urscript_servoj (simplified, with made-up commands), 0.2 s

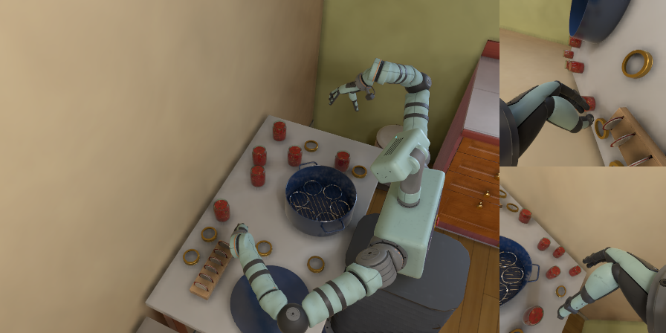R joints 116 100 -51 119 149 -124 94, 368 -288 1259, 0 0 -100, 100 0 0, 81, tips 13 -10 103, 18 89 104, 3 90 105. L joints 65 77 -54 101 115 -49 -47, 572 239 969, 49 2 -87, -12 99 -5, 11, tips 14 -30 102, 17 -51 104, 4 -56 104. Torso joints 218. Base. Camera 105 938 2345, 32 -57 -76, -90 -44 -4
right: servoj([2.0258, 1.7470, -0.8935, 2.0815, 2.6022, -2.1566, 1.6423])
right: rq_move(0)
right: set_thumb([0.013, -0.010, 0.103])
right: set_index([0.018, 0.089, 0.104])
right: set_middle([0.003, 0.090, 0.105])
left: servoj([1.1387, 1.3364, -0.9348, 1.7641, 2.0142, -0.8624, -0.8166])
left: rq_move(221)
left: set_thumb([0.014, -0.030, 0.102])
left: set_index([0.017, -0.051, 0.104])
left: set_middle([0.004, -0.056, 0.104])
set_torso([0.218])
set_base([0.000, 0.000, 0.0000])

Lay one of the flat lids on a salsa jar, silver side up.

right: servoj([2.0270, 1.7485, -0.8932, 2.0828, 2.6043, -2.1579, 1.6432])
left: servoj([1.0960, 1.2495, -0.9245, 1.6534, 2.0434, -0.8933, -1.0099])
left: rq_move(188)
left: set_thumb([0.013, -0.022, 0.104])
left: set_index([0.017, -0.057, 0.106])
left: set_middle([0.004, -0.057, 0.105])
